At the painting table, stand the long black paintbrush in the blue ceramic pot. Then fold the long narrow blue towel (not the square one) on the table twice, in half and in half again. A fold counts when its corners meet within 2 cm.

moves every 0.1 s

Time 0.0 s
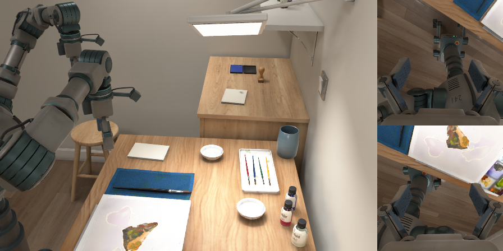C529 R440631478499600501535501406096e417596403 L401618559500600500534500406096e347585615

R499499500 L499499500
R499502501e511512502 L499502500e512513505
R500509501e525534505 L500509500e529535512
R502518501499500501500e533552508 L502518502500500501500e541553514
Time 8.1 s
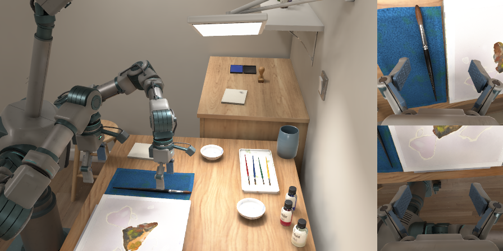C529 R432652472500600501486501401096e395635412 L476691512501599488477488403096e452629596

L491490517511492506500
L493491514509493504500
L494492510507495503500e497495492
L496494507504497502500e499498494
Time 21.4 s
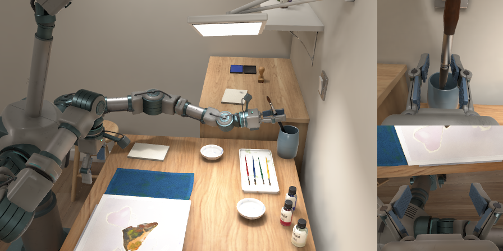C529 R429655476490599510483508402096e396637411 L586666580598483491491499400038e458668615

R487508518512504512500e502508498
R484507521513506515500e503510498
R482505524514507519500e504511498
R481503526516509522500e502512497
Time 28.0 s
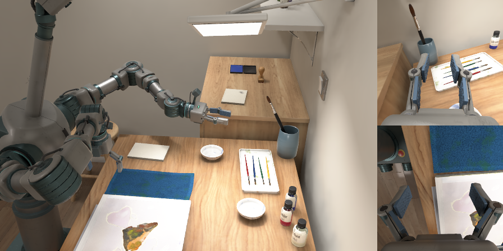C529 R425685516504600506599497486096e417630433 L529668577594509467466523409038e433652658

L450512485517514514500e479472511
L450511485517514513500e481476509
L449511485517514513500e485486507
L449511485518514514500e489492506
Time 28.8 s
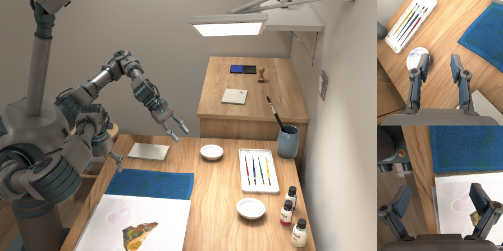C529 R425684516504600506599497486096e417630433 L486679565562563453423538449038e421641665

L448511485518515513500
L448511486517515513500e510487487
R499499499500500500493 L449511487517514514500e514487483
R499501499 L448511486517514514500
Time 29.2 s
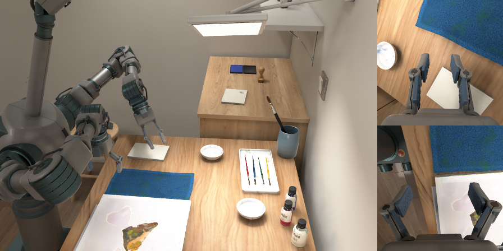C529 R425685516504600506599497486090e417630433 L464685559538584461408531476038e424635659

R499503499500500499474 L448510486518514514500
R499508499 L448510486518514514500
R499512499501500500463 L449510487517514514500e519478462
R499514499 L453510488515513512500e517480462
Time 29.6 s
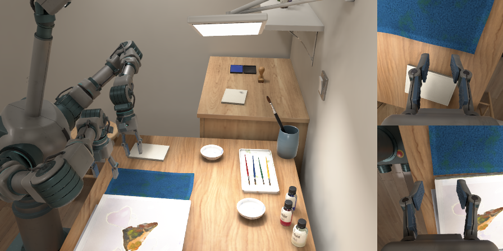C529 R425689516504600507599497486049e418632433 L442690554514597480401515502038e432625646

R499512499500500499481 L459508489513511511500
R499509500 L469505492510508508500
R499505500 L480502494507506506500
R499501500 L490501497
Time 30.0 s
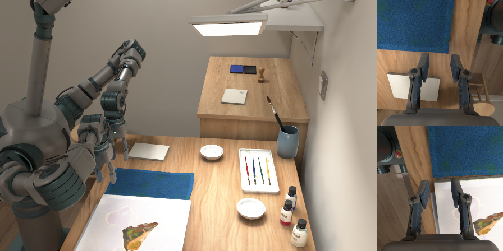C529 R425693516505600506599496486038e420634433 L430693551502600492401503514038e437620633

hold
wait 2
R499499500
hold
L500499499
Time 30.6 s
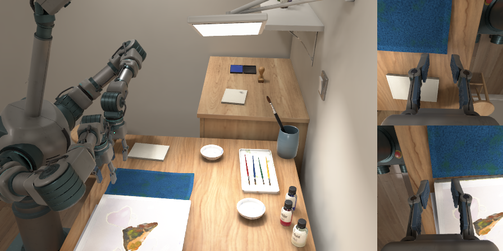C529 R425693516505600506599496486038e420634433 L430693551502600492401503514038e438621633

L501499499
hold
hold
hold
R499502501 L498502499
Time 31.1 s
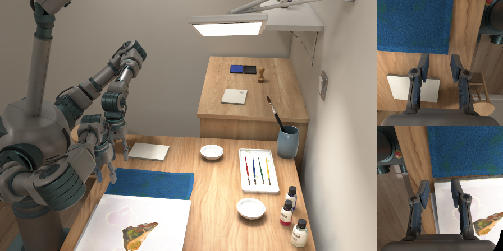C529 R425693516505600506599496486038e420634433 L431693551502600492401503514038e438621632

R499508503 L497507498
R499516505 L496515497
R499522506 L496521496500501500500e509505490
R499523505 L497522497
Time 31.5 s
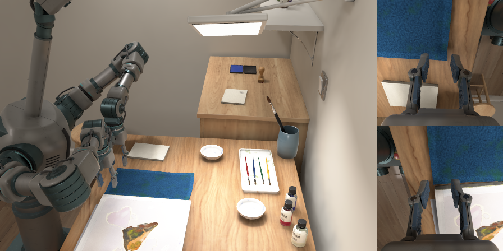C529 R425700518505600506599496486038e423637435 L430700549502600492401503515038e440622629

R498520503 L497518498
R498514502 L498513499
R498509501 L499508500
R499504500 L499503500
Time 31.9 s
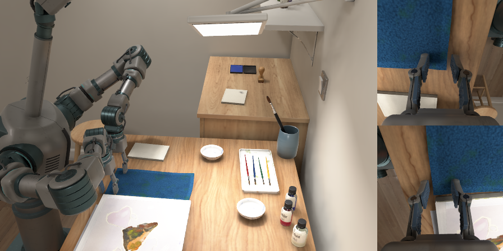C529 R425708518505600506599496486038e425641436 L429706549502600492401503515038e443624627

hold
hold
hold
R501500499500501501492 L501500500500500500493
R503500499500501501484 L502500500500500500485
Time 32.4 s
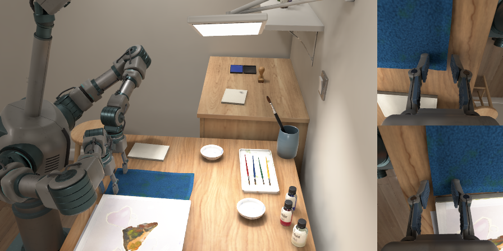C529 R425708518505600506599496485036e425641436 L430706549502600492401504515036e443624627

R503500499 L503499500
R502500499500500500490 L502500500500500501490
R503500499 L503500500
R503500499500500501492 L503500500500500501492
